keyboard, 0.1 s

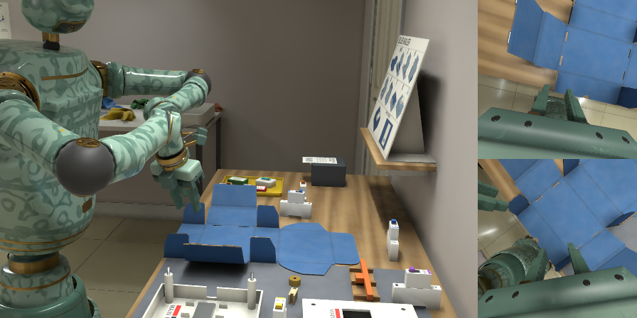R -116 416 1170, 21 93 31, 85 -1 -53, 40. L -133 433 1341, 31 95 -4, -10 -1 -99, 31. Base. Camera 533, 0 25 97, 100 -1 0

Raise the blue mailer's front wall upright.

R> a2 f3 w7 q3 l3
